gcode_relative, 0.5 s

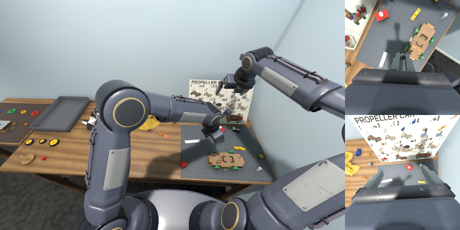R 568 -256 332, 40 0 -91, 0 -100 0, 110. L 405 -189 173, 15 -32 -94, -90 -43 1, 13. Base. Camera 51 2 728, 66 3 -75, 5 -100 0

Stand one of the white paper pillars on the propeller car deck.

T2 G91 G1 X-26.5 Y-30.6 Z-25.8 A-0.6 B-0.8 C-4.5 S10.3
